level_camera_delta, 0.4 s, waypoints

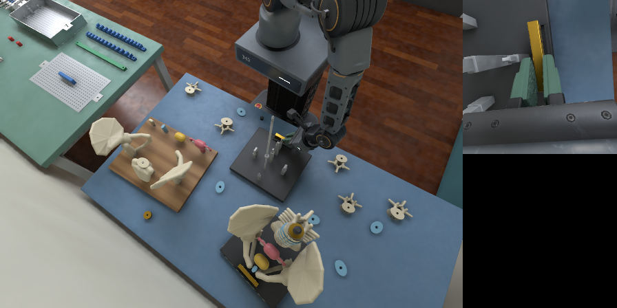R 159 792 401, -47 82 33, 57 0 82, 11. Base. Camera 868, -7 91 41, 100 7 0

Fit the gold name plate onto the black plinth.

R501502501495501502489
